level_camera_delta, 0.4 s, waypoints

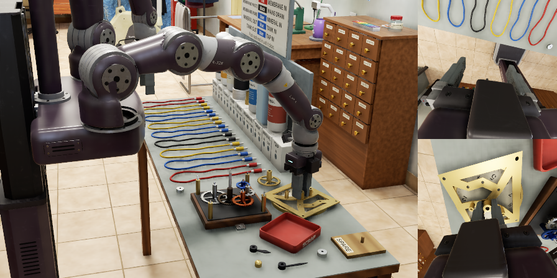R 261 680 1273, 0 100 0, -82 0 -57, 20. L -197 476 1610, 0 100 -1, 29 -1 -96, 94. Base. Camera 711, 0 38 93, 100 -1 0

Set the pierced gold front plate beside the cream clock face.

R500501500500500500514 L501500500 B500500500
